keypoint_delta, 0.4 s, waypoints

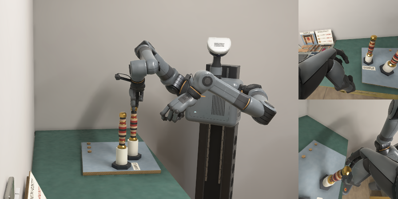R -57 380 1841, 0 100 1, 3 -1 100, 36, tips 17 21 124, 26 73 125, 6 73 124, -13 40 66. L 111 390 1640, -18 90 39, 77 -11 63, 25, tips 18 -18 108, 26 -74 109, 6 -44 75, -13 -40 66. Camera 648, 1 18 98, 100 -4 0

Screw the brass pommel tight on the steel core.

R500501500500499509500499491t500505500i500495500m500496500r500500500 L500500500t500500500i500500500m500500500r500500500
